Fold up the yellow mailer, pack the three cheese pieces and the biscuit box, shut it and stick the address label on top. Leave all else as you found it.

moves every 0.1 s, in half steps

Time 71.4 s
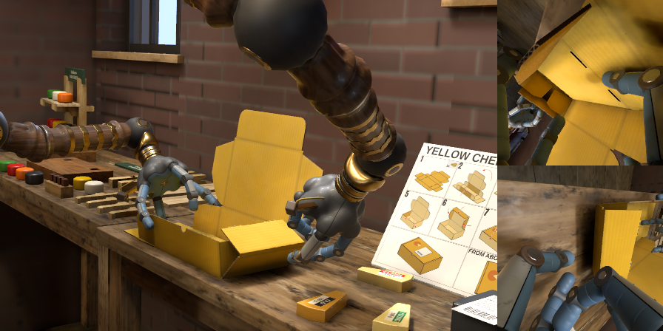C509 R525594575456571555525451584066t500475679i475500614m499560679r475500679e504496458 L464601655550562440461578548083t500555679i598498680m500453679r392501677e356548623

R479540523527500519500e461580539 Lt500511500
R464530545518500513500e478556545
R454514558510500508500e489534536
R452498558
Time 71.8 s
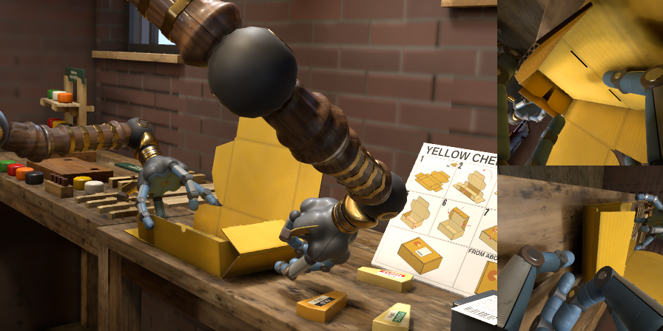C509 R519600583449557564531442575066t500475679i475500614m499560679r475500679e498509465 L464600654550562439461579548084t500556678i598499680m500453679r392502677e356548622

R458486552
R462482545498500498500
R463484541496500496500e514488511
R467484539494500494500e520482513
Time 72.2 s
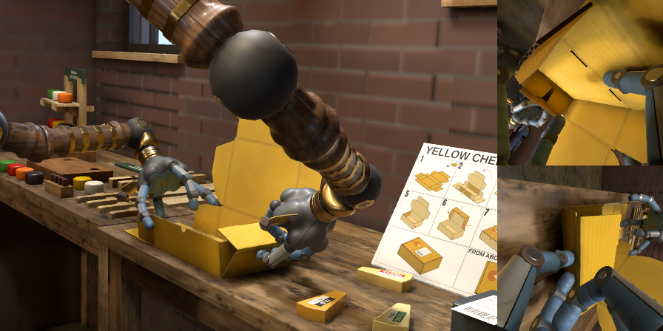C509 R510597593449558564530443576066t500475679i475500614m499560679r475500679e500508467 L464600654550562439461579548084t500556678i598499680m500453679r392502677e356549622

R469486535492500494500e523478515
R473488529488500490500r501502500e531466517
R481492521483500485500e543448522
R487496517477500481500r502503500e555430534
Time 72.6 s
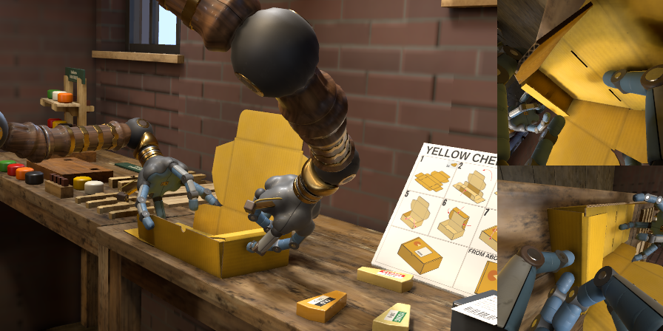C509 R506595599454568558526448582066t500475679i475500614m499560679r475499679e507500471 L464600654550562439461579548084t500556678i598499680m500453679r392502677e356548622

R488498512471500477500r502504499
R488500510469500477500
R488500510469500477500r500504499
R488504510469498477500r499503500
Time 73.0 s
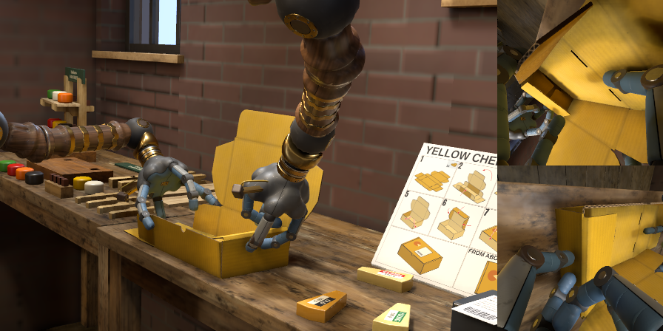C509 R505596601468586541519464591066t500475679i475500614m499560679r476501678e520481483 L464600654550562439461579548084t500556678i598499680m500453679r392502677e356549622

R490506508469498477500r498501501
R490508508469498475500
R492508506469500475500m501500500r498498502e512454608
R496510504469500477500m501499499r500497501e504464606
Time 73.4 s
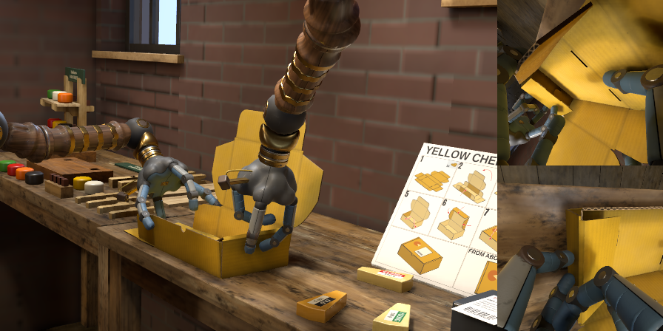C509 R504598602484597520513482597066t500475679i475500614m500560679r474501679e525467504 L464600654550562439461579548084t500556678i598499680m500453679r392502677e356548622

R498512502469500477500m501499499r501496500
R504518494471500479500t500501499r502498499e489506576 Lt500504501
R510518488473500485500m500499500r502500499e486526547 Lt500506501
R513518482480500493500m498499501r501502500e489524528 Lt500508501r504500501
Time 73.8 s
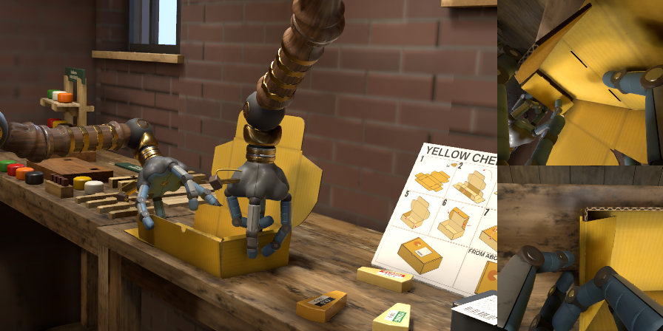C509 R505601601498600500512500599066t500476679i475500614m503561678r475498679e523467519 L464601655550562439461579548084t500556678i598498680m500453679r392502677e356548622

R515518479484498497500m495497501r500502499e491520524 Lt500511501r506499502
R511516482t500499501m490493502r500501500e495512514 Lt500514501r508499502
R507514486492502500500m490491501 Lt500516501
hold
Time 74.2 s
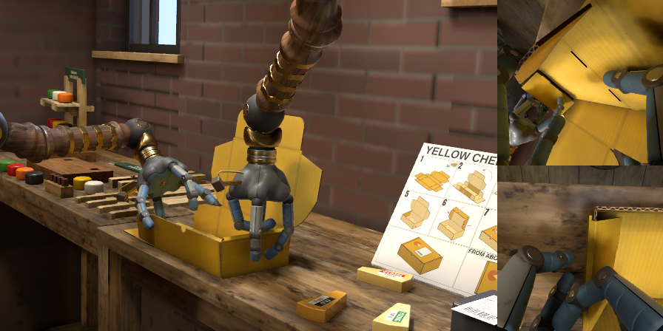C509 R506602599499600496510504599073t500475679i475500614m507567679r475500679e523468521 L464600655550561439461579548085t500557677i598498680m500453679r393501677e356549622

Rm490486499
Rt500508501m490496500r494500500
Rt500515495m491500499
Rt500516494m490488500r494500500
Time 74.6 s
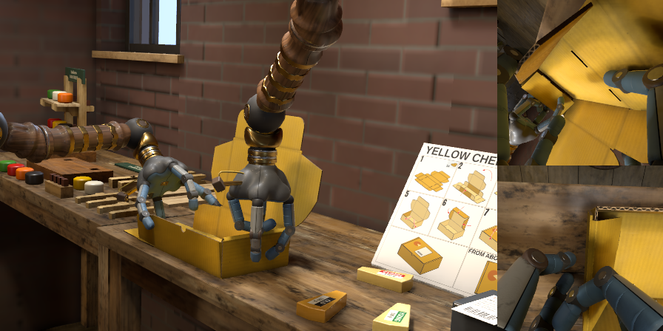C509 R506603599499600496510504599067t500482679i475500614m507568679r472500679e523468521 L464600655550561439461579547085t500557677i598499680m500453679r393502677e356549622

Rt500519490m490487500r494500499
R508508490t500516491r494500499
Rt500515492r494500499
Rt500514491r493500500
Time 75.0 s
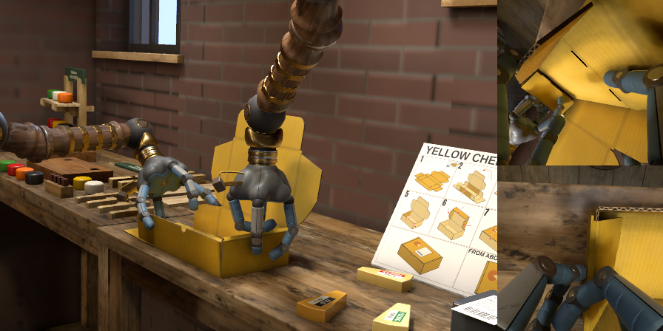C509 R506603599499600496510504599048t500501669i475500614m507568679r465500678e523468521 L464600655550561439461579547085t500557677i598499680m500453679r393502677e356549622

Rt500513494r492500501
Rt500512494r492500501
Rt500512493
Rt500516487
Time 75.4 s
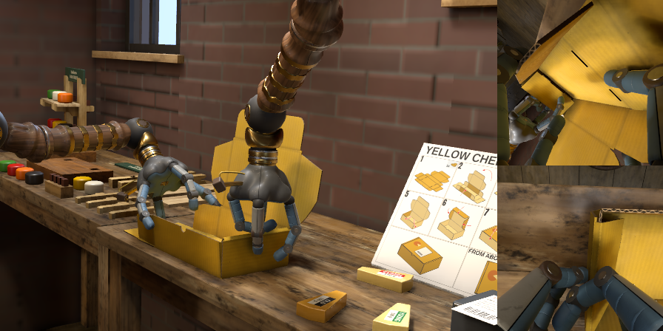C509 R507603598499600496509504599046t500506670i475500614m508571679r457500679e523468520 L464600654550561439461579548086t500558677i598499680m500453679r393502677e356549622

Rt500520480
Rt500520479
hold
R502504498
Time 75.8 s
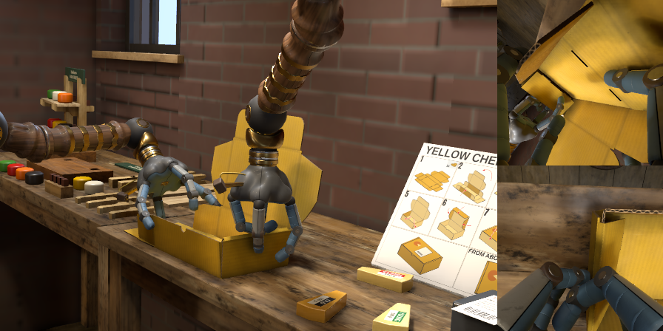C509 R507603598499600496509504599043t500510666i475500614m509572679r456500679e523468520 L464600654550562439461579548086t500558677i598499680m500453679r393502677e356549622

R500500500
R500498500
R502498498t500505492
hold
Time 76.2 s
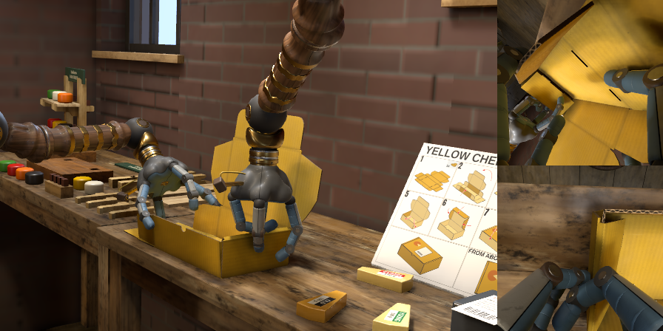C509 R507603598499600496509504599043t500510666i475500614m509572679r456500679e523468520 L464600654550562439461579547086t500558677i598499680m500453679r393502677e356549622

R502500496
Rt500510488
R504500494t500514485
Rt500518481
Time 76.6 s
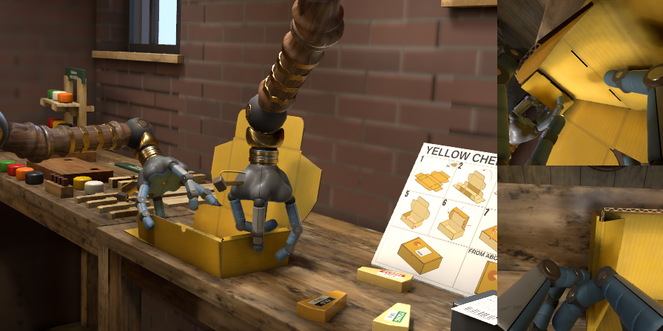C509 R507602598498600495509505599044t500508665i475500614m509571679r456500679e523468520 L464600655550562439461579547086t500558677i598499680m500453679r394501677e356549622

hold
hold
hold
Rt500503497m500511500
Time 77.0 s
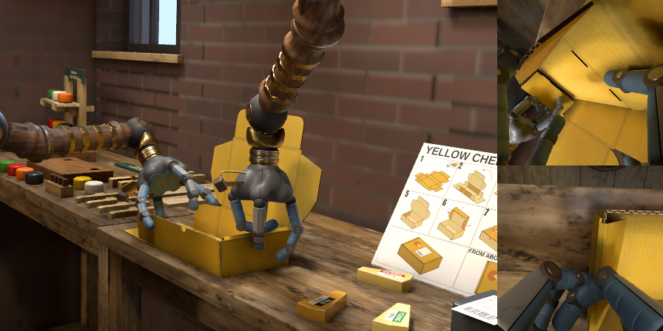C509 R507602597498600495509505599042t500512662i475500614m510574679r456500679e523468520 L464600654550562439461579548086t500558677i598499680m500453679r393502677e356549622

Rt500505495m500514499
Rt500507493m499514499
Rt500507492m497514499
Rt500506493m496510499
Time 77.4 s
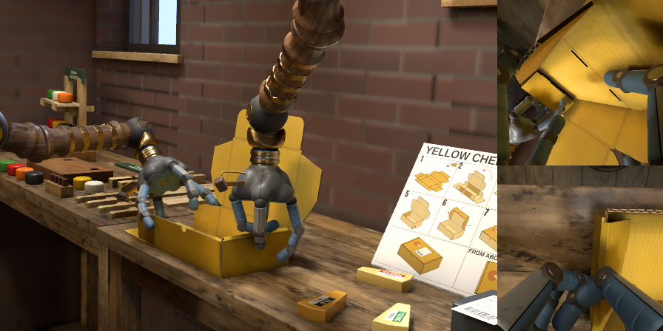C509 R508603597499600493511507599053t500515659i475501613m510588679r456500679e523468521 L464600655550562439461579548086t500558677i598499680m500453679r393502677e356549622

Rm496504501
Rt500503497m497494502
Rt500501499m500486502
Rt500501500m502485501
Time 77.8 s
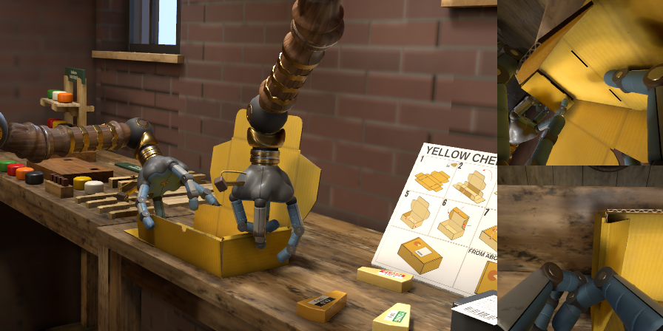C509 R508603597499600493511507599054t500516658i474501613m507589680r456500679e523468521 L464600655550562439461579547086t500558677i598499680m500453679r394502677e356549622

Rt500499501m505485501
Rm506487500
Rt500499500m505491499
Rt500500499m502498499
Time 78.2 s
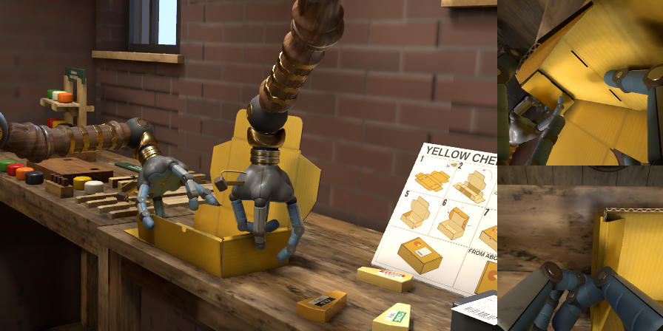C509 R508603597499600493511507599041t500514660i474500613m514575680r456500679e523468521 L464600655550562439461579548086t500558677i598499680m500453679r394502677e356549622

R500504498
R502510498
R500512498
R498512500t500500501m494509500
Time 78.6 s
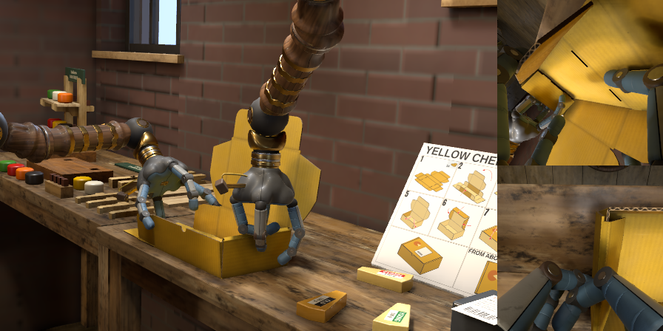C509 R508604597499600493511507599042t500514659i474500613m514576679r456500679e523469521 L464600655550562439461579548086t500558677i598499680m500453679r394502677e356549622

R500512500t500500503i500499501m490514500
R500516498i500499502m490514500
R500518498t500501501i500499503m491514499
R500520498t500502498i501500505m497507499
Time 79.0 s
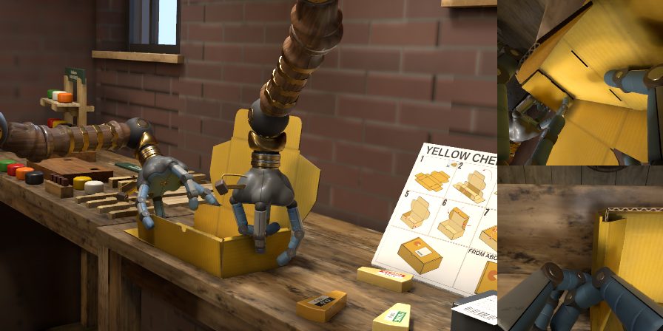C509 R508604597498600493511507599057t500514662i473500612m504590679r456500679e522470521 L464600655550562439461579548086t500558677i598499681m500453679r394502677e356548622

Rt500503495i502500507m503499500
hold
hold
hold
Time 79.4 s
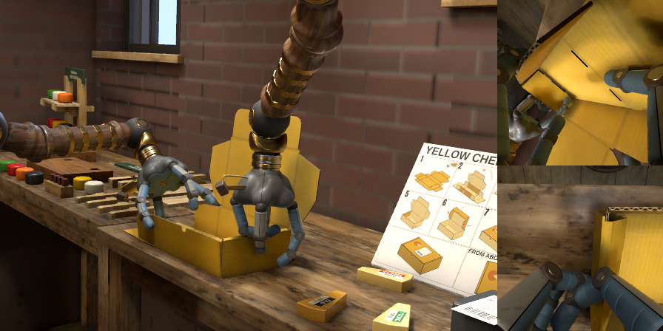C509 R508605597497600493511507599056t500514659i473500614m507590679r456500679e522470521 L464600655550562439461579548086t500558677i598499681m500453679r394502677e356549623

Rt500499501i502501499m503493500
Rt500499502i503501499m499495500
Rt500500501i504502500m493485501
Rt500501500i504502502m492488502
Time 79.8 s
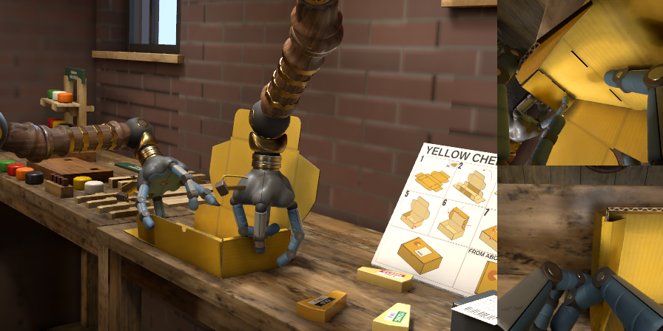C509 R508605597497600493511507599051t500514660i474500611m506584679r456500679e522470521 L464600655550562439461579548086t500558677i598499681m500453679r394502677e356549622

Rt500502498i504502505m492489502
Rt500503496i503502508m492490501
Rt500503495i502502510m492489501
Rt500503495i502501509m494489500
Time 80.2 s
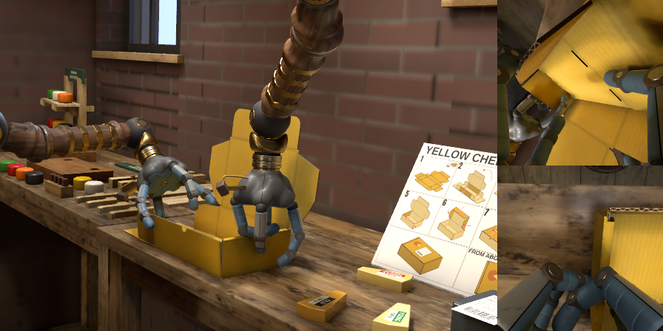C509 R508605597497600493511507599037t500515658i475501612m496572681r456500679e522470520 L464600655550562439461579548086t500558677i598499681m500453679r395502677e356549622

Rt500502496i502500508m497490500
Ri502500508
hold
hold
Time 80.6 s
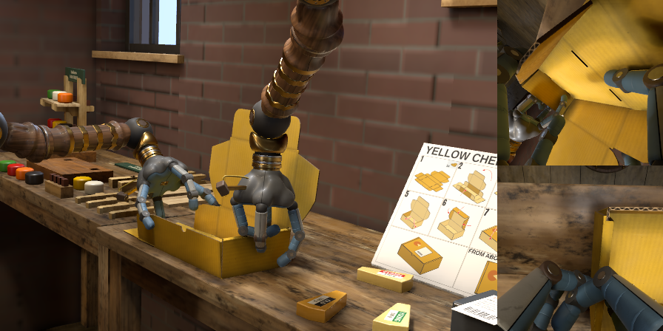C509 R508605597497600494511507599035t500515657i474500614m495569682r456500679e522470520 L464600655550562439461579548086t500558677i598499681m500453679r395502677e356549622

hold
R500510496
R500506496
R500504498
